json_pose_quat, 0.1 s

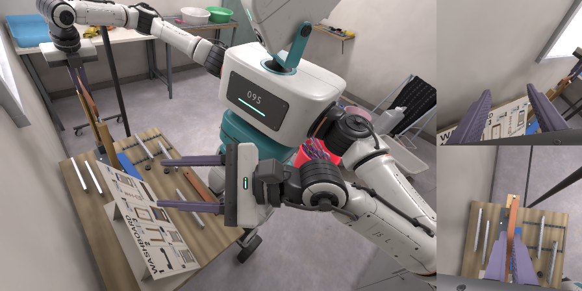R 449 -494 400, -2 -25 -97, -100 10 0, 9. L 479 67 499, 52 -77 -38, -56 -64 52, 62. Base. Camera 595 261 832, -55 -44 -71, -71 69 13
{"right": {"position": [0.449, -0.494, 0.400], "rotation": [0.094, 0.667, -0.734, 0.084], "gripper": 0.009}, "left": {"position": [0.479, 0.067, 0.499], "rotation": [0.396, 0.815, -0.153, 0.395], "gripper": 0.062}, "base": [0.000, 0.000, 0.000]}

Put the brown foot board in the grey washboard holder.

{"right": {"position": [0.449, -0.497, 0.384], "rotation": [0.094, 0.670, -0.731, 0.087], "gripper": 0.000}}
